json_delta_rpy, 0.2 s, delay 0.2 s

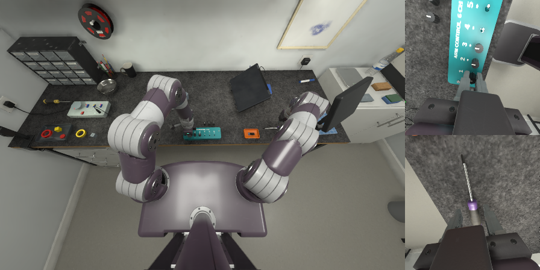R 465 -540 58, 0 -14 -99, 100 1 0, 50. L 396 82 62, 1 0 -100, -100 -3 -1, 16. Base. Head 0 64. Camera 4 -2 856, 44 0 -90, 0 -100 0

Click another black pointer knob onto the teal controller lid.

{"left": {"grip": 0.00}}
